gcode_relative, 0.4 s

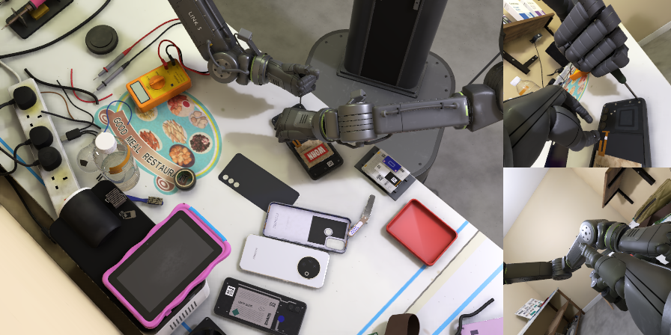R 309 -83 136, -64 76 9, 77 63 10, 0, tips 58 78 67, 19 37 50, 4 35 44, -10 35 40, -24 34 48. L 426 -117 38, 0 -20 -98, 0 98 -20, 6, tips 12 -26 104, 13 -52 106, 5 -36 63, -8 -34 56, -18 -33 50. Base. Camera 1045 67 1380, -36 -16 -92, -34 94 -3

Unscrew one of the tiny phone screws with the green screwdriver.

T1 G91 G1 X36.3 Y19.0 Z2.7 A0.3 B-0.2 C-43.2 S0.0
T2 G91 G1 X-0.3 Y-0.1 Z0.2 A0.0 B0.0 C0.0 S5.8
